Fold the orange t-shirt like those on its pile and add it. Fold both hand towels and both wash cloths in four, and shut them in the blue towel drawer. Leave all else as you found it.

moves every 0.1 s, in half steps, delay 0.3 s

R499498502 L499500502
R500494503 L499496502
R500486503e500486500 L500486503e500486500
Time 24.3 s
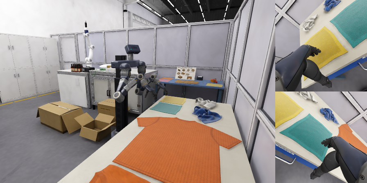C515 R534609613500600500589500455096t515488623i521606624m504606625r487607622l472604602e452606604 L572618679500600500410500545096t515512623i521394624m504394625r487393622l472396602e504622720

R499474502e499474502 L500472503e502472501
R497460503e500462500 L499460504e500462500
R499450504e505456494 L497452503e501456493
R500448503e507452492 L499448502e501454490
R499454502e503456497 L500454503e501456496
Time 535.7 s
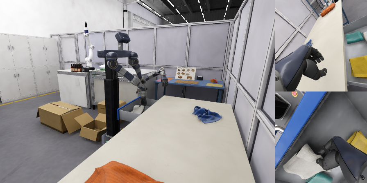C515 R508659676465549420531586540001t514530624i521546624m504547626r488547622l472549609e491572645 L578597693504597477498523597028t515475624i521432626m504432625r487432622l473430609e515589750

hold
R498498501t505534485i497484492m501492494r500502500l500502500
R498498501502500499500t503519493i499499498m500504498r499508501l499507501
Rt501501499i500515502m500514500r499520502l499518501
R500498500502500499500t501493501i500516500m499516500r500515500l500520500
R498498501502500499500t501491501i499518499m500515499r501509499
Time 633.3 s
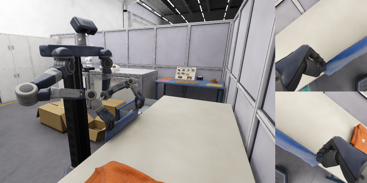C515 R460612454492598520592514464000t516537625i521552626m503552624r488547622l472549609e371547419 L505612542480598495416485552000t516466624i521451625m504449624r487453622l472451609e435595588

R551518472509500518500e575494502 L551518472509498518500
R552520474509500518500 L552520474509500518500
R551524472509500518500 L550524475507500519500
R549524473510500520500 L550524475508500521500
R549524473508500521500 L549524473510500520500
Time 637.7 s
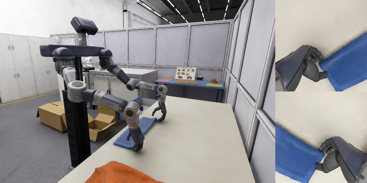C515 R494625436454580538577557471044t515517624i521577625m504576625r488577622l473579609e422546432 L538625524442580513431443544044t515483624i521424625m504424625r487424621l472421609e486567575

R521444471491500482500e486470478 L534446501492502484500
R511442474492498479500e472474472 L525442501490508480500m500493500
R493452486492494479500 L502452499490518480500l500497500
R481458494490492480500 L488460499488524481500
R475460499491492482500 L483462497489526483500l499497500e489512526
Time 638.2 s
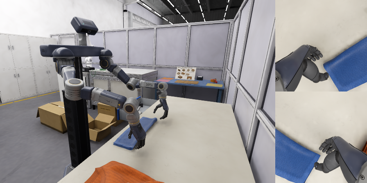C515 R497617431463586534582548469044t515517624i521577625m504576625r488577622l473579609e418542427 L543617524450586510427452549058t515490624i521416625m504416625r487415621l473416609e487567578

R471464504493492481500 L479466495489526483500
R467466506493492481500 L478470496489526483500
R463470507494492483500 L475474495489526483500
R461474507494492483500 L472478494489528483500
R461478507493492481500e438498489 L471486492489528483500
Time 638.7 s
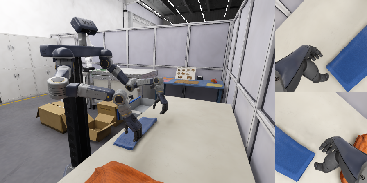C515 R491607431477594524592529472044t515517624i521577625m504576625r488577622l473579609e401539419 L540607523469594511434471569060t515491624i521416625m504415625r487415621l472413609e483572585

R461480507493492481500e437496492 L470490493489526483500
R461480507494490483500 L470494493491528487500
R460484505497486486500 L470498490492532493500
R459484503500484487500 L469500489493532495500
R457484504499484485500 L465502489493532495500
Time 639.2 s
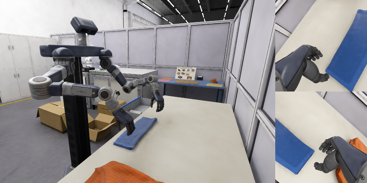C515 R482601432492598516597511479044t515517624i521577625m504576625r488577622l473579609e383539416 L533604520487599507452487587060t515491624i521416625m504415625r487415621l472413609e476578589

R454486506499484485500 L460502487491532496500
R452488507500484487500 L457500486491532496500
R449488506500484487500e436510519 L456502484493532495500
R447488507499484485500e436510524 L455504483493532495500
R446490508499484485500 L452506480491534496500
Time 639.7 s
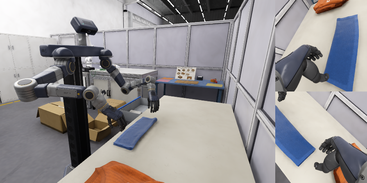C515 R470597432504599514600497494044t515517624i521577625m504576625r488577622l473579609e364543419 L524604516493600503480496598060t515491624i521416625m504415625r487415621l472413609e472581589

R445492506497484486500 L447506480491534496500
R443492507497484486500 L446508478493532495500
R439494509500484487500 L443512477493532495500
R437496509500482487500 L443514477493532495500
R443498507498484487500 L446514478493530495500
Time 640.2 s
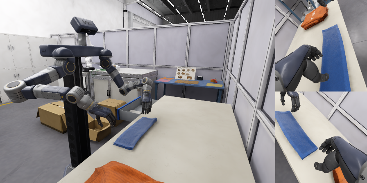C515 R456594434516598514598483509044t515517624i521577625m504576625r488577622l473579609e345547429 L510606510499600497512503599060t515491624i521416625m504415625r487415621l472413609e468583589

R465498507498490492500e471510531 L466508486495518498500
hold
hold
R500500500 L501500502500500500500
L499498503
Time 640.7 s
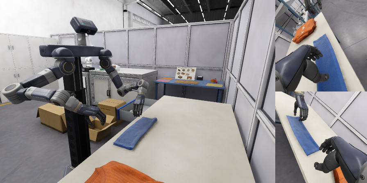C515 R445594435523596515595474519044t515517624i521577625m504576625r488577622l473579609e334552439 L500609505501600492532508595060t515491624i521416625m504415625r487415621l472413609e465585588

hold
hold
R499498503 L500498504
hold
hold
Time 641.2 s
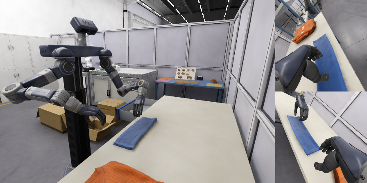C515 R445594435523596515595474519044t515517624i521577625m504576625r488577622l473579609e334552439 L500609505501600492532508595060t515491624i521416625m504415625r487415621l472413609e465585588

hold
L500510473504510498500
L500520446505520497500e550470470
L501528441507524496500
L504534446507522496500
L503544453505518497500
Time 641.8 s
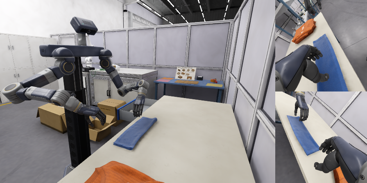C515 R445594435523596515595474519044t515517624i521577625m504576625r488577622l473579609e334552439 L500610501501600494537506593060t515491624i521416625m504415625r487415621l472413609e470582585

L501550463501512497500
L501556479499506498500
L500556496499502498500
L499540503
L499520503
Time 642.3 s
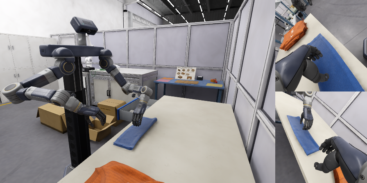C515 R445594435523596515595474519044t515517624i521577625m504576625r488577622l473579609e334552439 L501622488502600498552500586060t515491624i521416625m504415625r487415621l472413609e477577574

L499512503
L499510503
L499508503
hold
Li500499500
